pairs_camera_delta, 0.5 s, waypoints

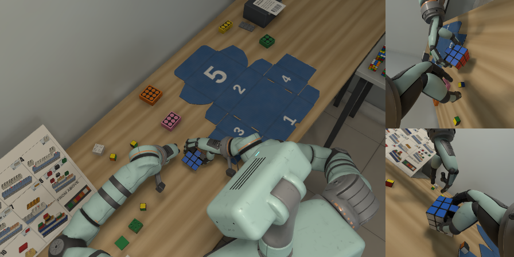R 8 89 1254, -43 49 76, -78 -62 -4, 50, tips 12 10 104, 20 72 105, 6 73 105. L -82 92 1226, -22 30 93, -74 57 -36, 18, tips 13 -18 104, 13 -61 106, 6 -37 62. Base. Camera 1185, -1 -54 -84

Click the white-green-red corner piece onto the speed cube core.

R: position x=+50 y=-119 z=+30 rotation rx=+16.3 ry=+15.2 rz=-13.6 grip=-15 thumb thumb_x=+3 thumb_y=+36 thumb_z=-11 index index_x=-2 index_y=-21 index_z=-3 middle middle_x=-1 middle_y=-21 middle_z=-5 | L: position x=+76 y=-39 z=+52 rotation rx=-0.3 ry=-5.5 rz=-8.8 grip=+1 thumb thumb_x=+0 thumb_y=+0 thumb_z=+0 index index_x=+0 index_y=+1 index_z=+0 middle middle_x=-1 middle_y=+0 middle_z=+0 | base forward=+0 left=+0 turn_left=+0.0
